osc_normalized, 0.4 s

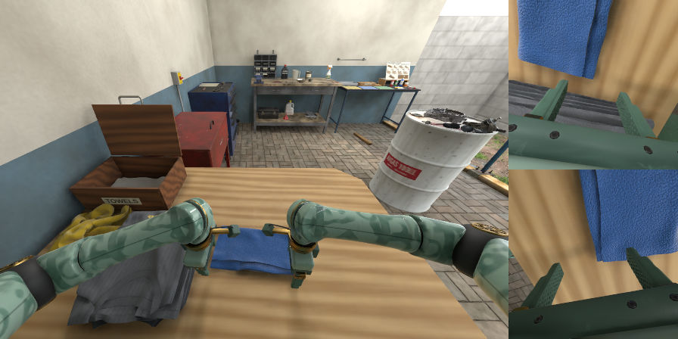R 387 -112 884, 0 2 -100, 100 -7 0, 90. L 402 133 900, 13 0 -99, -99 7 -13, 70. Base. Head 0 36. Camera 152 1 1397, 81 0 -59, 0 -100 0

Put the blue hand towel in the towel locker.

[-0.002, 0.005, 0.000, 0.000, 0.000, 0.000, -0.64, -0.002, 0.001, 0.001, 0.000, 0.000, 0.000, -0.28, -0.670, 0.067, 0.075, 0.000, 0.000]
